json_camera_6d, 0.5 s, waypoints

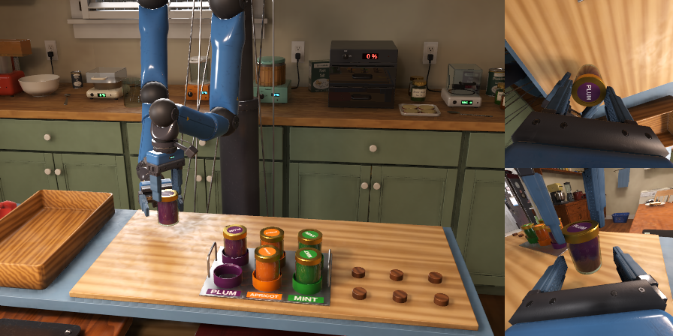R -248 112 1504, 35 46 -82, -93 10 -34, 86. L -233 68 1466, -1 95 31, -66 23 -72, 59. Base. Camera 731, -2 -93 -36
{"right": {"position": [-0.248, 0.112, 1.504], "rotation": [0.072, -0.883, -0.464, -0.934, 0.103, -0.341], "gripper": 0.086}, "left": {"position": [-0.233, 0.068, 1.466], "rotation": [0.754, 0.213, -0.622, -0.657, 0.227, -0.719], "gripper": 0.059}, "base": [0.000, 0.000, 0.000]}

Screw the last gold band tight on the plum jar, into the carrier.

{"right": {"position": [-0.306, 0.025, 1.586], "rotation": [0.054, -0.874, -0.484, -0.932, 0.130, -0.339], "gripper": 0.086}, "left": {"position": [-0.166, 0.072, 1.364], "rotation": [0.961, 0.090, -0.263, -0.277, 0.260, -0.925], "gripper": 0.049}, "base": [0.000, 0.000, 0.000]}
